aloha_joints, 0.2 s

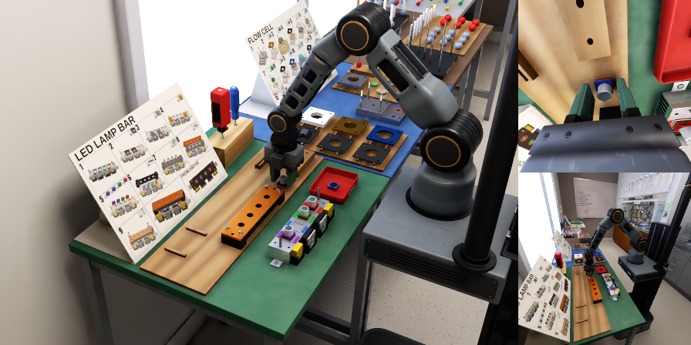R joints 3 41 110 0 29 87, 484 -22 36, 0 0 -100, -100 0 0, 38. Torso joints 586. Base. Camera -155 1264 1029, 40 -72 -56, -87 -48 0
[0.051, 0.717, 1.927, -0.006, 0.499, 1.527, 0.40, 0.586, 0.000, 0.000, 0.000]

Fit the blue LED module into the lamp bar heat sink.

[0.050, 0.723, 1.925, -0.006, 0.495, 1.527, 0.40, 0.586, 0.000, 0.000, 0.000]
